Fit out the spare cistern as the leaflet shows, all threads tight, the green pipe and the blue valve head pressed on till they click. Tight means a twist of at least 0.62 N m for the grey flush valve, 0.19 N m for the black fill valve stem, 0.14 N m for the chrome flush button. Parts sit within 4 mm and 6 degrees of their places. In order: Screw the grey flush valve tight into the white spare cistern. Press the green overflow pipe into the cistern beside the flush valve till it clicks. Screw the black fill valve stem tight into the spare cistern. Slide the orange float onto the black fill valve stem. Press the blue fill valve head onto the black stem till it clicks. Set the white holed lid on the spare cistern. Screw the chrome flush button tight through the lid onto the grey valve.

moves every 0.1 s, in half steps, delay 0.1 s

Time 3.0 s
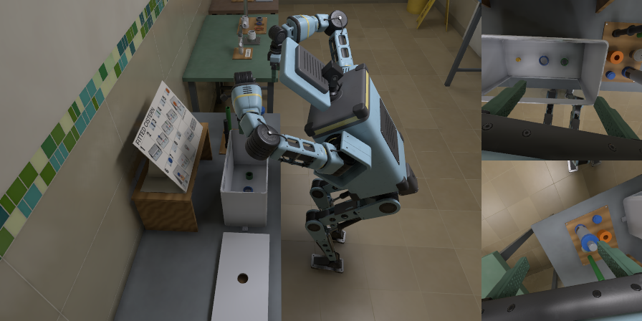C544 R536729640500600500473500404110e609674665 L494728540500600499526501596110e509689467

hold
R500494500 L500494500e492512503
R502480499e504478495 L502480499e483522506
R502464499e506460491 L500464500e480520510
R500452500501500502500e506454491 L500452500501500502500e485510514
R500448500e504454491 L500448500e489500516
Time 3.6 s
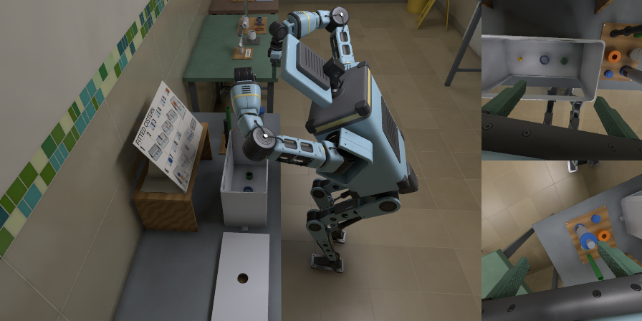C544 R536724640500600500473500404110e610669664 L494723540500600499527501596110e507693468

R500454500e502456492 L500454500e493492516
R500460500e501458494 L500460500e496488512
R500462500e501458494 L499462498e497484511
R498462501e500458496 L500464500e500478507
R498472501e498460497 L498474501e502474503
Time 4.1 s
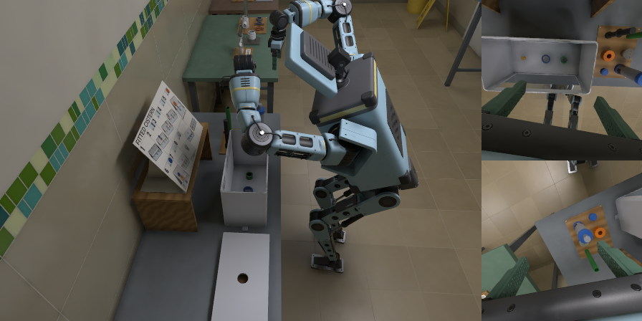C544 R536711640500600500473500404110e610657662 L495709539499600499527501596110e505690472

R498488501499500498500e497472499 L498488501499498498500e502480499
hold
hold
hold
hold
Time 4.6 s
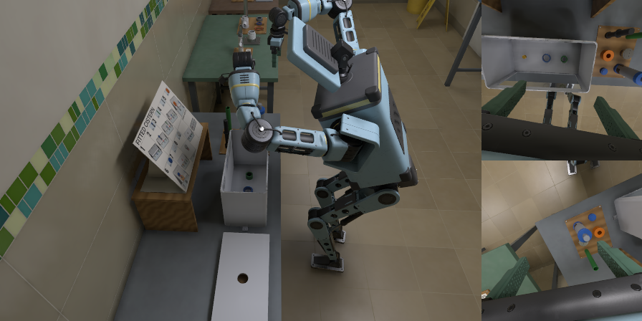C544 R536708640501600500473500404110e610651662 L494707540500600499526501597110e505687472

hold
B501502502
B502507505
B504514510
B505521515
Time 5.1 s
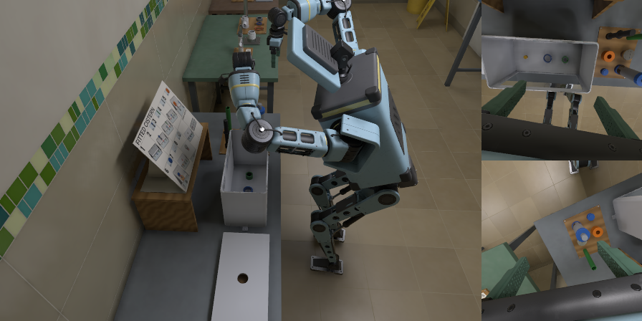C544 R534708638500600500474500403110e608651661 L493707537500600499525501597110e505686470

B507526519
B508529522
R499500498 B509532524
B509534525
B509534525
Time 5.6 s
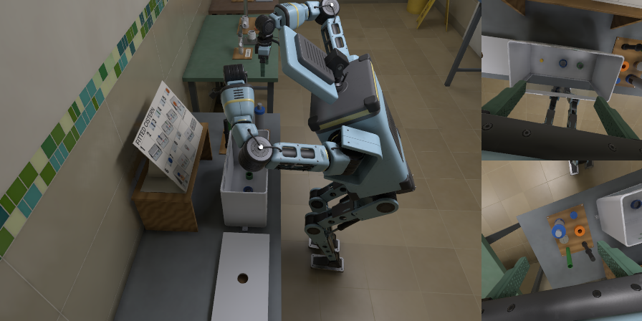C544 R518708617500600500482500402110e592651647 L486707513500600499517501599110e503686449

B508532524
B508529522
B507526520
B506521516
B504515511
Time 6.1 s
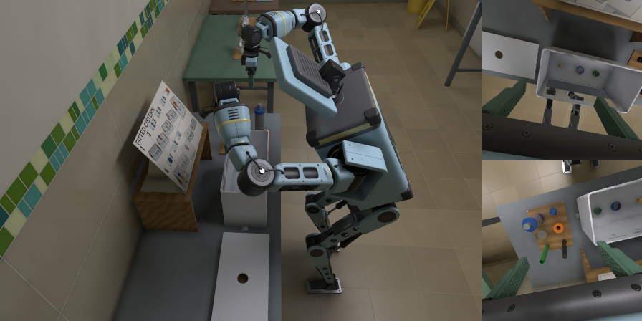C544 R504708594501600500490500401110e573651628 L480707488500600499509501600110e502686423

B502509506
hold
hold
hold
hold
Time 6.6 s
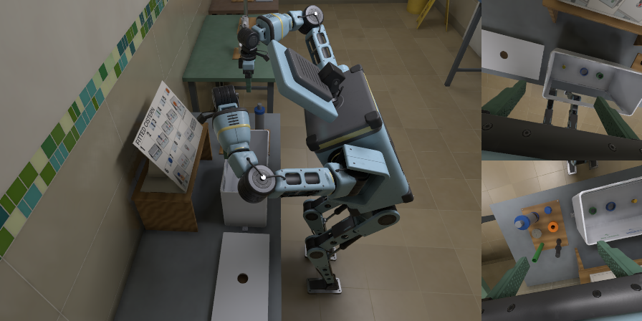C544 R501708588500600500492500400110e569651623 L479707481500600499507501600110e502686417

hold
hold
L500500500
hold
hold
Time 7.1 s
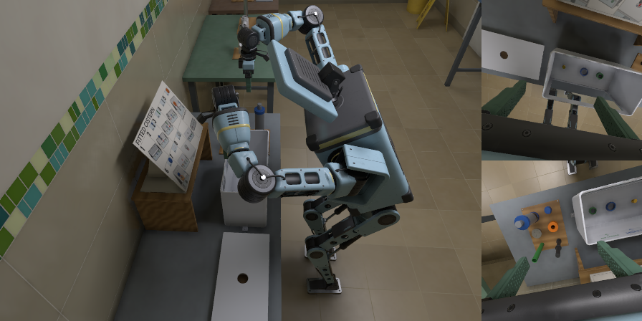C544 R501708588500600500492500400110e569651623 L479707481500600499507501600110e502686417

hold
R501500502
R501500506500498500500
R501500513501494502500
R503500520501492502500e513502506
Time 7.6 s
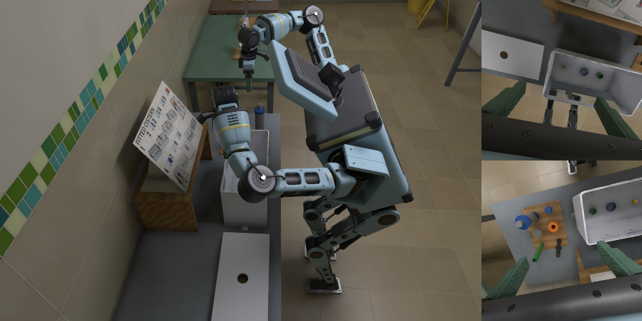C544 R501708589500600500493500400110e569651624 L479707481500600499507501600110e502686417

R507500526501490502500e518500506
R508500535501486502500e521504511
R509500541504482502500e524508516
R512502546504480502500e527512516
R514504550504478502500e530514519
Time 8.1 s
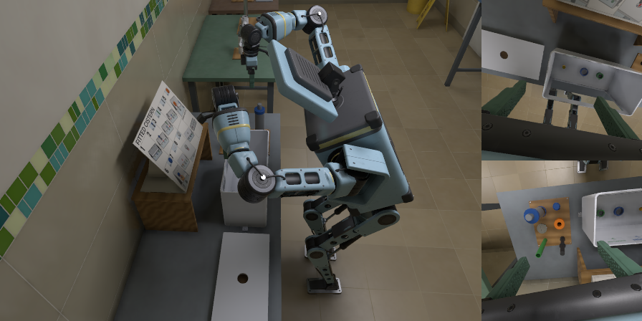C544 R503708598498600502507502400110e574653627 L479707481500600499507501600110e502686417

R516506553504474502500e533516519
R519510557503470501500e536518520
R521514557503468501500e537522522
R524516558503466501500e538526524
R526520557503462501500e536532525
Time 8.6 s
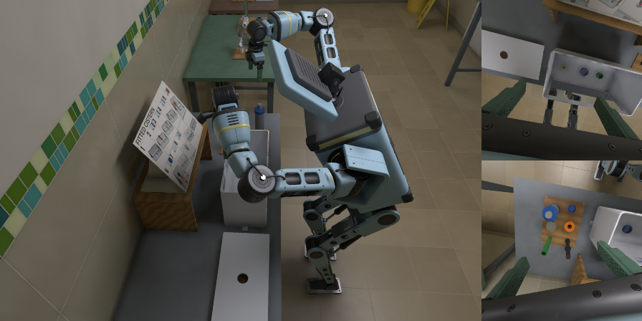C544 R508711613496600503534504406110e584658632 L479707481500600499507501600110e502686417

R525526555502458499500e535534523
R525530552502456499500e533536522
R525534548502454499500e530540522
R524538542502450499500e525544522
R522542536501448497500e523546521
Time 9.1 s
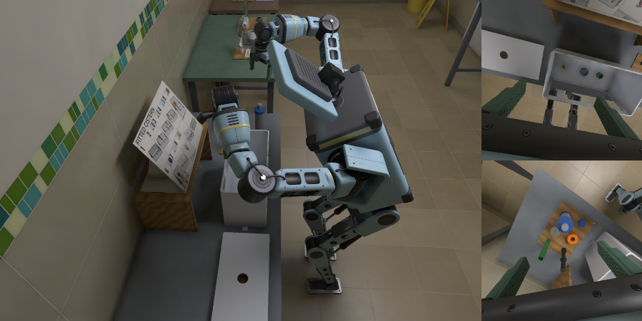C544 R515719627495600502569505428110e593668639 L479707481500600499507501600110e502686417

R522546531501446497500e519546519
R517548524501444497500
R513548518501442497500
R509550511499440498500e505550516
R505550504499440498500e500552514
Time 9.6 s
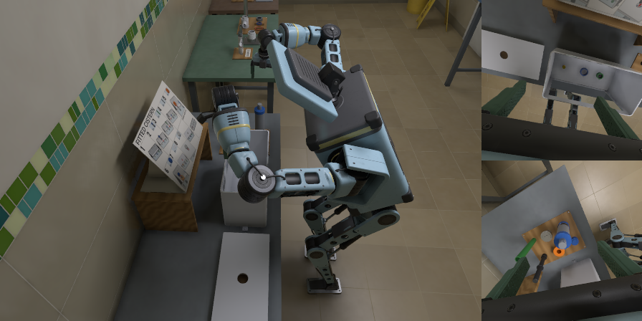C544 R520732634497600499596503474110e598682644 L479707481500600499507501600110e502686417

R500548500499440498500e496548512
R498546497500440500500e492546510
R495542491500440500500e489544509
R493540488502440499500e484544508
R492538486502444499500e483540506
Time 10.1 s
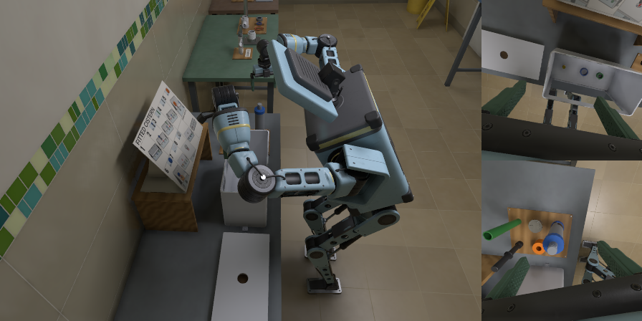C544 R520745633499600496595502531110e597695648 L479707481500600499507501600110e502686417

R489536483500446500500e482534504
R488530484500448500500e480528503
R488526484501452502500e480522503
R489522483501456502500
R488518484503462501500
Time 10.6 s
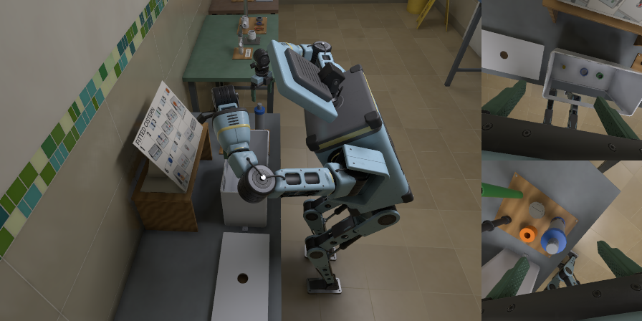C544 R516753628500600497569502572110e592704649 L479707481500600499507501600110e502686417

R489516486502466499500
R490512487502470499500
R494510490500476500500
R495508491501482502500
R496506493501488502500
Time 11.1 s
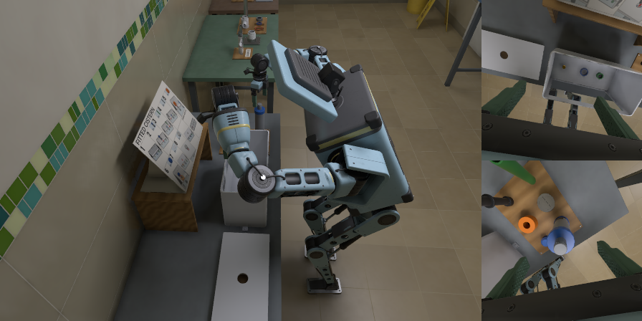C544 R514757625501600498545501589110e587709649 L479707481500600499507501600110e502686417

R498502497500494500500e496498500
Re498496501
R498500501500500500500
hold
hold
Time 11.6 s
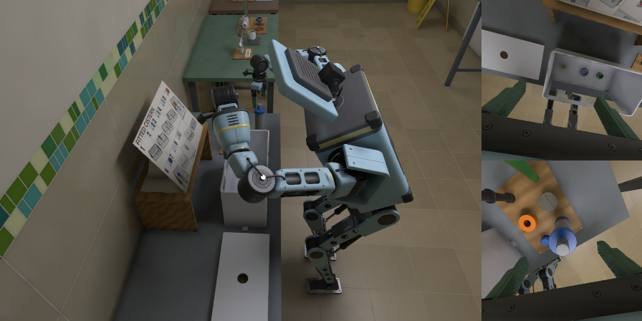C544 R513758624501600499541501591110e586709649 L479707481500600499507501600110e502686417

R500526500501500502470 L508500474500488500500e514484470
R501554502501498502500 L517500445500476500496e533470435
R503570501 L525502419500470500500e550464413
R500576500 L528504405500470500497e563462404
R500566500 L531510401500470500500e570472405
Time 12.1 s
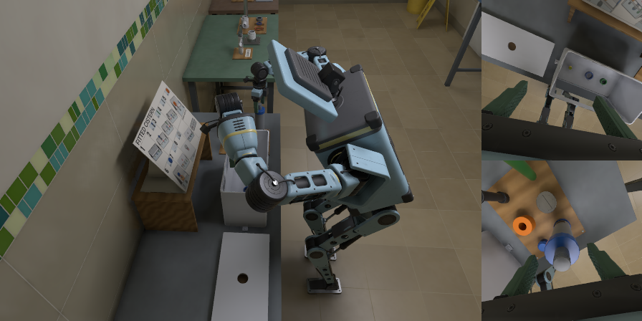C544 R514770624500600499540501591080e587710649 L483707467500600499489501599105e509681405

R500546500503500501460 L531516398500468500500e570498407
R500524500503500501460 L531526398500468500500e563522416
R499508498500500500460 L530534399500468500496e562536422
R500500500500500500490 L528542405500468500500e565542427
R500500500500500500490 L526552409499468498500e568542435
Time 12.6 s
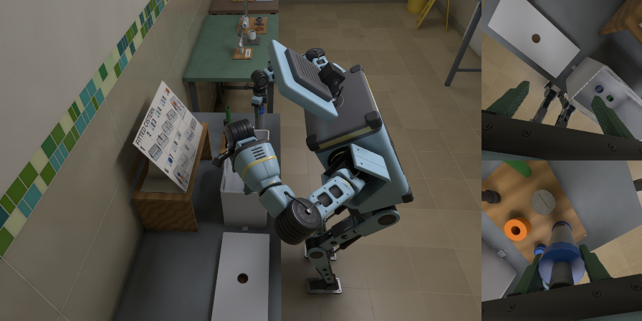C544 R514778624500600500540500591057e586712648 L492714440499600500460500591101e527682380

R500500500500500500490 L524562417499468498500
L523570423500468500497
L521578431500470500500
L519586436500468500500
R500490500 L517592445498468501500
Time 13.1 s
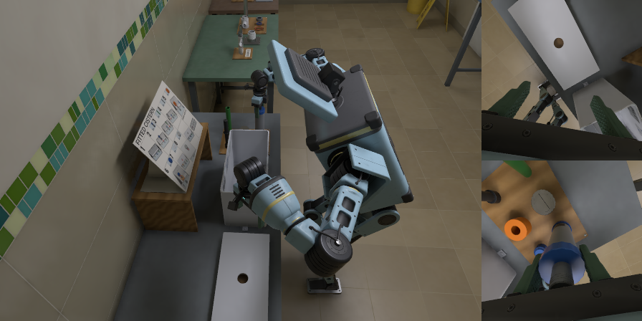C544 R514778624500600500540500592057e586712648 L498734419500600500434500575098e546696364

R500478500 L514596451498468501500
R500460500 L511598460500468500500
R500448500 L509602466500468500500
R500442500 L509604473500470500500
R500446500 L508604479500470500500
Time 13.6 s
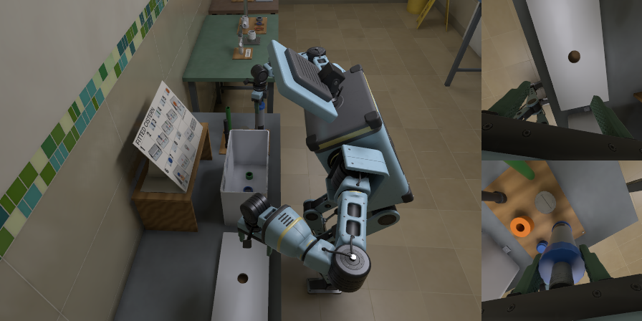C544 R514769624500600500540500592057e587711649 L501761407500600500414500551098e560706359

R500468500 L506608482500468500500
R500490500 L504608488501468502500
L502602492501470502500
L502594496502470499500e473508505
L502576499502472499500
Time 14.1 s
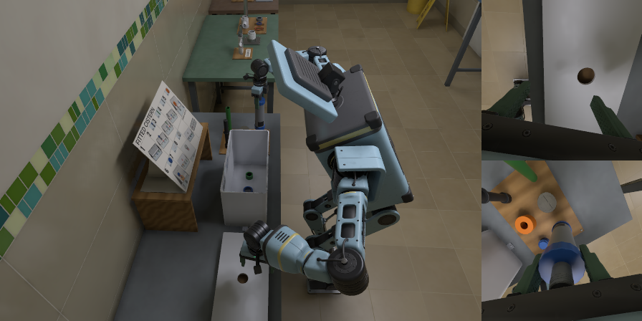C544 R514763624500600500540500592057e587709649 L503791403501600500403501523098e560710358

L499554498501474502500
R500498500 L502530499501484502500
L500508500
hold
hold
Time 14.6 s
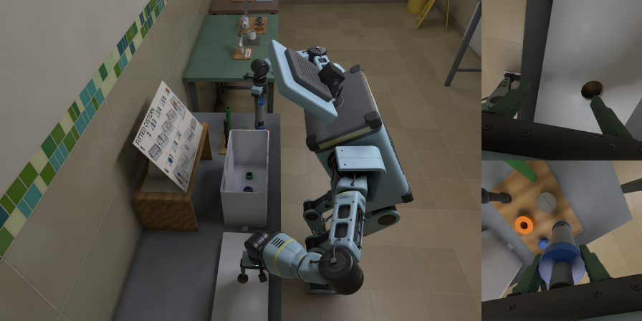C544 R514763624500600500540500591057e587709649 L503801403500600501400500508098e556711360

hold
R499474498500490500500
R501444497500480500500
R500420493500476500500
R500408486500474500500e479498501
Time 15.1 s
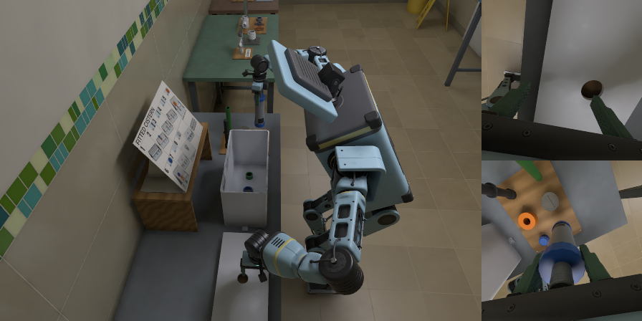C544 R514756624500600500531500595057e587709649 L503801403500600501400500508098e556711360

R496404474500472500500e463504497
R495408465500472500500
R494428464500478500500
R495450465498484501500e461492494
R495460465497486499500e472472496
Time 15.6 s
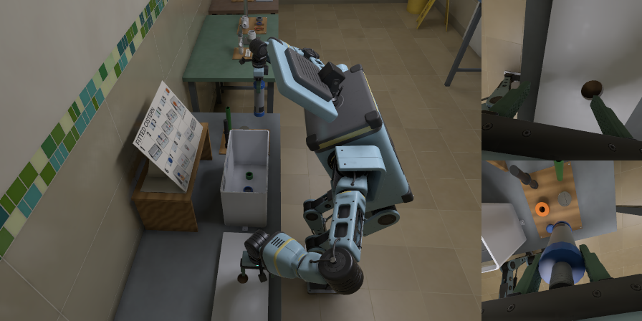C544 R512733616500600500508500600057e576711647 L503801403500600501400500508098e556711360

R495458461500486500500e471460495
R490454445501482502500e461458491
R486452428500476500500e450456484 Le496494500
R484456413500474500500e438460475
R483462405498472501500e432460469
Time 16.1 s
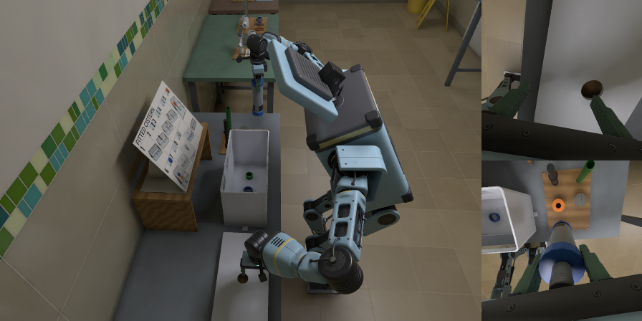C544 R510721601501600500490500600057e566701645 L503801403500600500400500508098e556711360

R483472400498472501500e437454466
R483482400500474500500e441446461
R482490398500474500500e445442456
R482492398498472501500e443452450
R482496398498472501500e436466443
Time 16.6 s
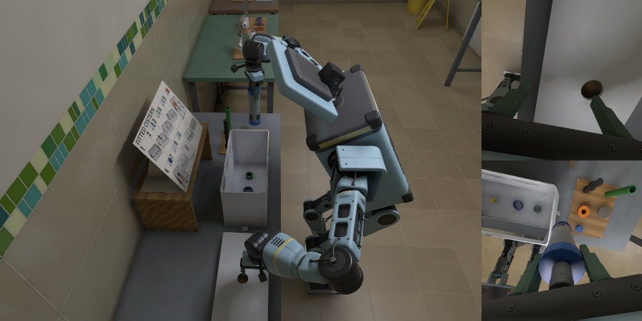C544 R505715573500600500465500594057e548688635 L503801403500600501400500508098e556711360

R482498398500472500500
R482500398500474500500
R482506398498474501500
R483516400498472501500e443492427
R484526402500472500500e448498427
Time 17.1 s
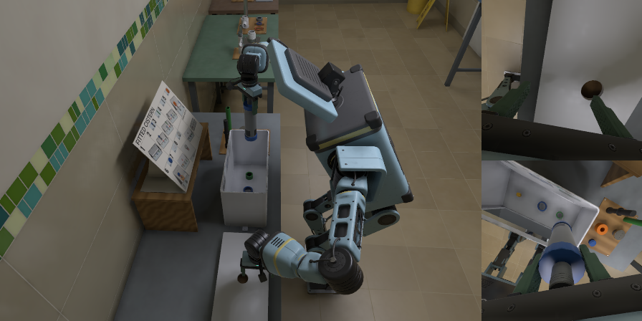C544 R500716545500600500441500581057e529682617 L503801403500600501400500508098e556711360

R484540409500474500500e451510429
R486556420500474500500e457520435
R487572433498472501500e464534449
R490584450498472501500e471542461
R493588466500474500500e478548476
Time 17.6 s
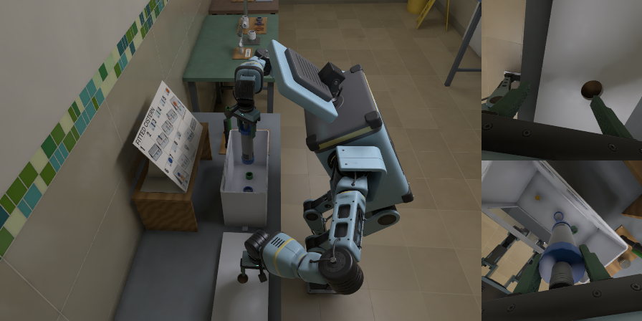C544 R496732523500600500422500563057e516685598 L503801403500600501400500508098e556711360

R496588479500474500500e482556485 Le500498500
R498570489500476500500e489552493
R501554497500478500500e494536499
R500528500500486500500
hold
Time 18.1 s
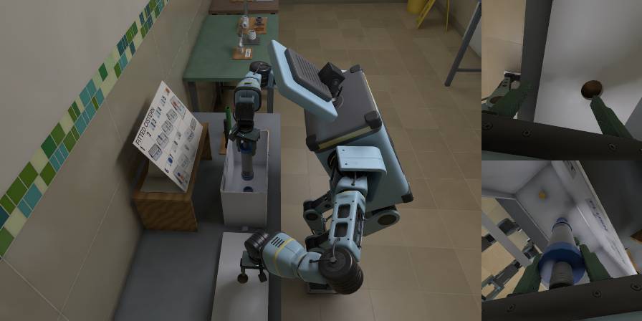C544 R495751519500600500410500543057e512698594 L503801403500600501400500508098e556711360

hold
hold
hold
R500522500
R497548499
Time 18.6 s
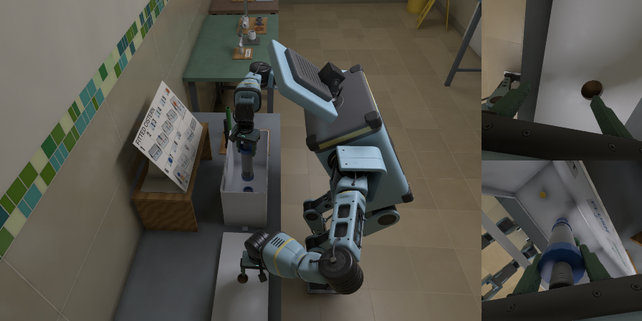C544 R495752518500600500410500543057e512699594 L503801403500600501400500508098e556711360

R497568499
R499576498
R500572500
R500556500
R501540502e501516502
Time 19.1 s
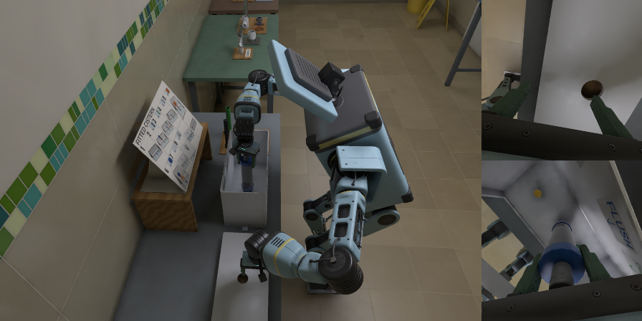C544 R495771518501600500410501543057e512709594 L503801403500600501400500508098e556711360

R500526500
R500520500
R500520500
R500512500
hold
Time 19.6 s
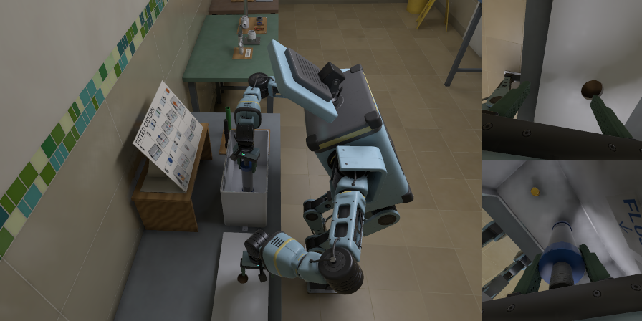C544 R495777518501600500410501543057e512713593 L503801403500600501400500508098e556711360

hold
R498504501500546500500
R498502501500590500500
R498502501500606500500e501506502
R498502501500610500500
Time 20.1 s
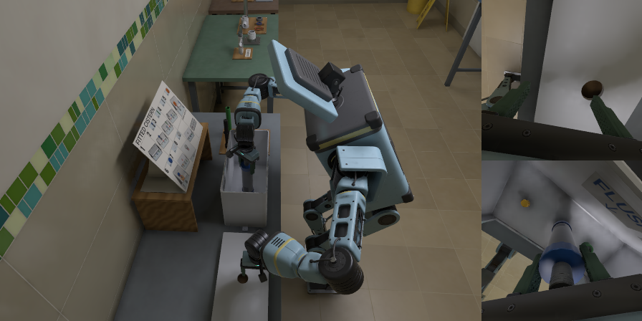C544 R495777518501600500436500576057e512714594 L503801403500600501400500508098e556711360

R498502501500610500500
R498502501500608500500e501508502
R500502500500610500500
R500502500500608500500
R500502500500608500500
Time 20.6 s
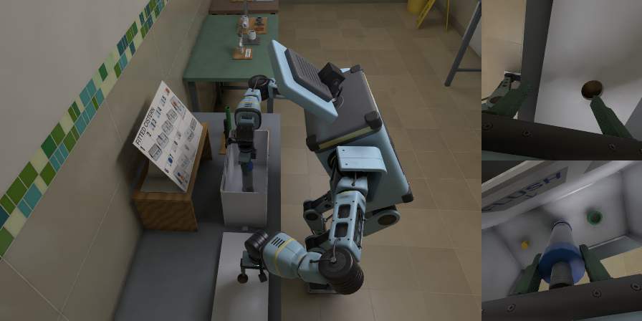C544 R495778518500600500533500594057e512716594 L503801403500600501400500508098e556711360

R500502500500608500500e501506497
R500502500500610500500
R500502500500608500500
R500502500500608500500
R500502500500608500500e502510499
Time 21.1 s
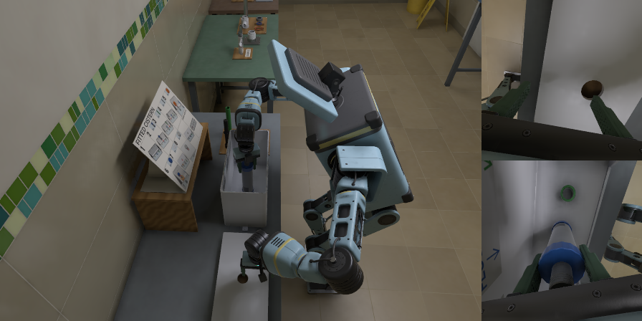C544 R495778519500600500598500520057e513719594 L503801403500600501400500508098e556711360

R500502500500608500500
R500502500500608500500
R500502500500608500500e502512499
R500502500500610500500
R500502500500610500500
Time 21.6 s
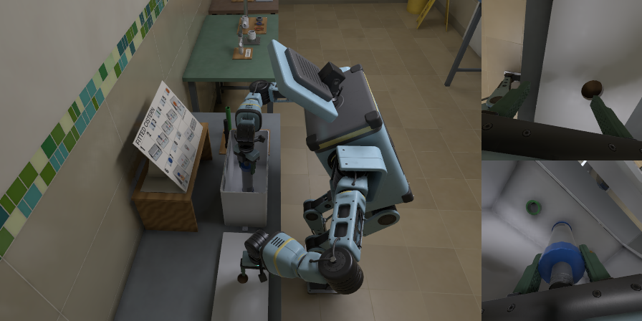C544 R495778518500600500568500427057e513723594 L503801403500600501400500508098e556711360

R500502500500608500500e502514499
R500502500500608500500
R499502498500608500500
R499502498500608500500e503514498
R500502500500610500500
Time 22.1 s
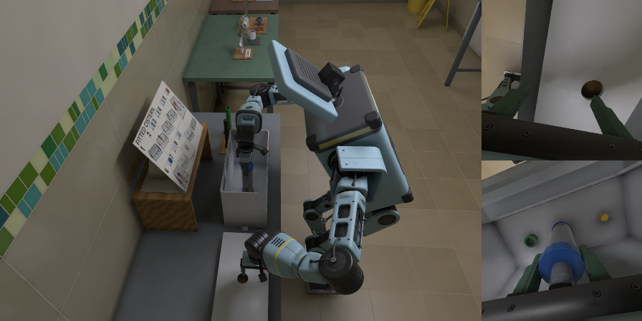C544 R495778518500600500473500404057e514727593 L503801403500600501400500508098e556711360

R499502498500608500500
R499502498500606500500
R498502501500608500500e503516498
R498502501500602500500
R498502501500562500500
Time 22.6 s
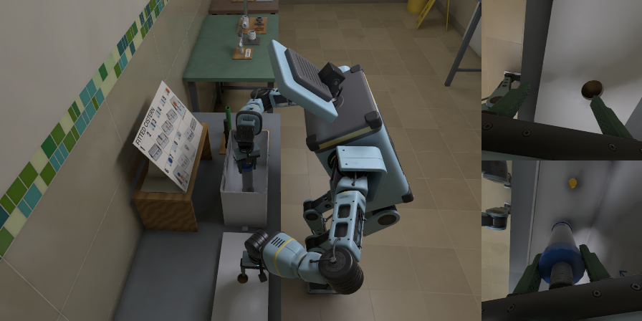C544 R495778518500600500404500473057e515732592 L503801403500600501400500508098e556711360

hold
R500500500500504500500
hold
hold
R498502501500500500510
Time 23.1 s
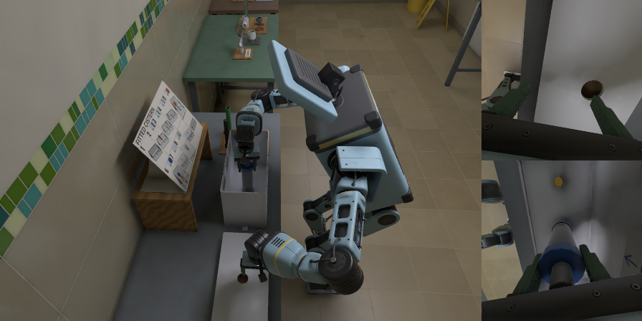C544 R495778518500600500400500492057e515733592 L503801403500600501400500508098e556711360

hold
hold
hold
R502500499500492500500
R502500499500452500500
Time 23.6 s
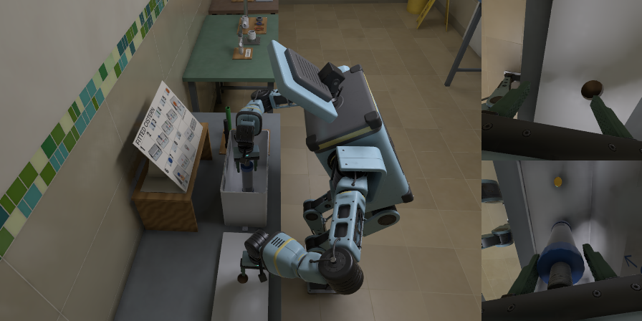C544 R495778518500600500400500491067e515733592 L503801403500600501400500508098e556711360

R499498498500412500500e495480503
R500498500500394500500
R500500500500390500500
R500500500500390500500e496480505
R500500500500392500500
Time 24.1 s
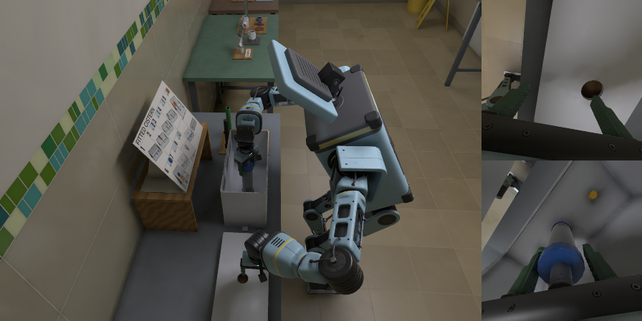C544 R495778518500600500442500418067e515730593 L503801403500600501400500508098e556711360

R500500500499392498500
R500500500500392500500e497482502
R500498500500390500500
R500498500500390500500
R499500503500390500500
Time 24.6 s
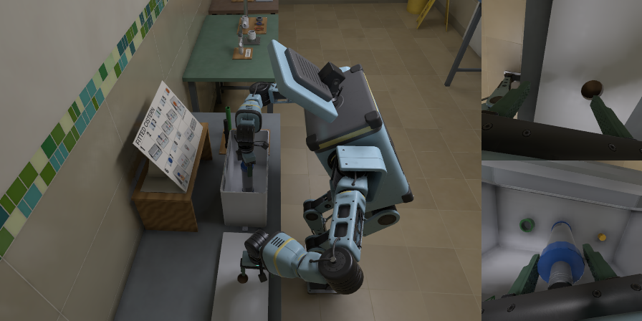C544 R495778518500600500541500409067e514724593 L503801403500600501400500508098e556711360

R501500502500390500500e497482502
R500500500500392500500
R500500500500392500500
R500500500500390500500
R500500500500392500500e497484499
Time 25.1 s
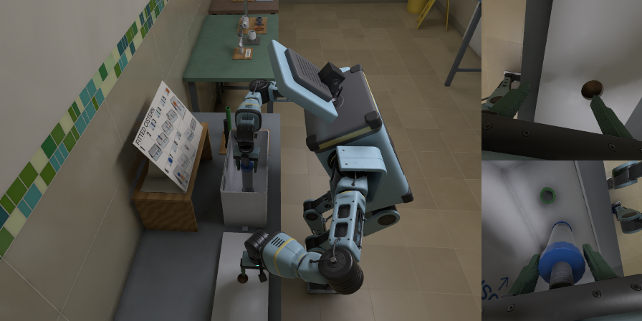C544 R495778518500600500599500489067e513721594 L503801403500600501400500508098e556711360

R500500500500390500500
R500498500500398500500
R499498498500436500500
R500500500
hold
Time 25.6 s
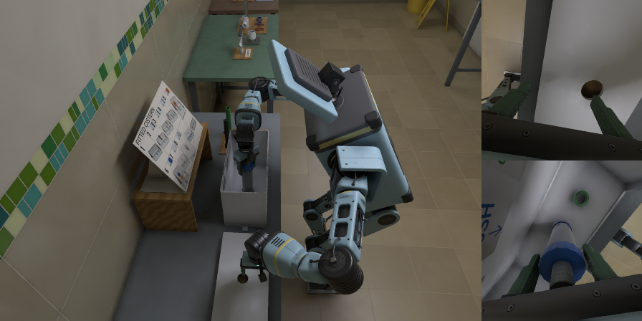C544 R495778518500600500577500564067e512718594 L503801403500600501400500508098e556711360

R500500500500500500460
R500500500500500500460
R500500500500500500460
R500500500500500500490
R500500500500508500490
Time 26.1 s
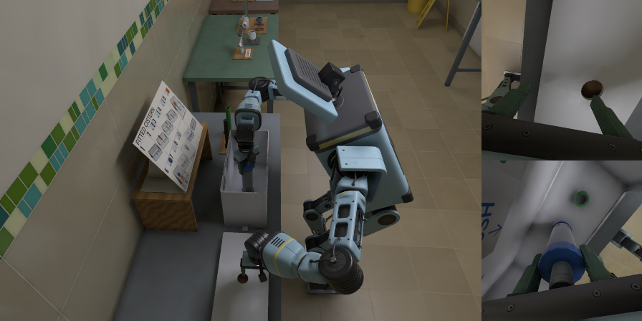C544 R495778518500600500577500564057e512718594 L503801403500600501400500508098e556711360

R500500500500546500490e500500500
R500502500500588500500
R500502500500606500500
R500502500500610500500e502510499
R500502500500610500500
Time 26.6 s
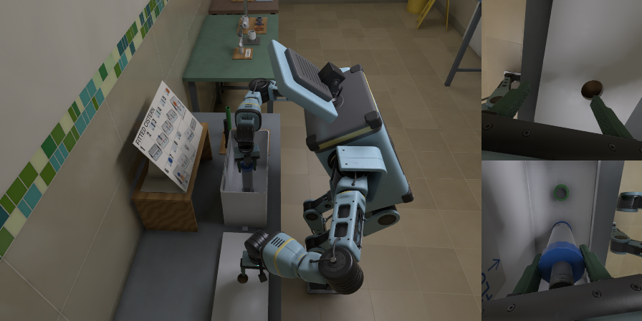C544 R495778518500600500600500504057e513720594 L503801403500600501400500508098e556711360

R500502500500610500500
R500502500500610500500
R500502500500608500500e502510499
R500502500500610500500
R500502500500610500500
